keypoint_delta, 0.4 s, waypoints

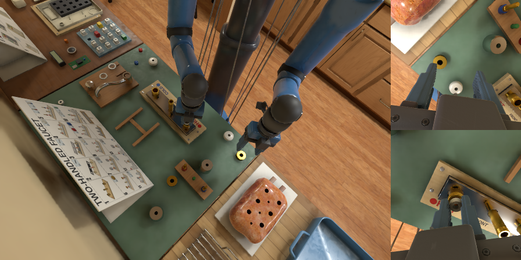R 63 712 356, 0 100 -1, -99 0 11, 19. L 275 651 231, -10 98 -16, -98 -7 16, 58. Base. Camera 1702, 12 91 40, 99 -13 0

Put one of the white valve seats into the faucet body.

R504505515491500503509500501 L500500499 B500500500
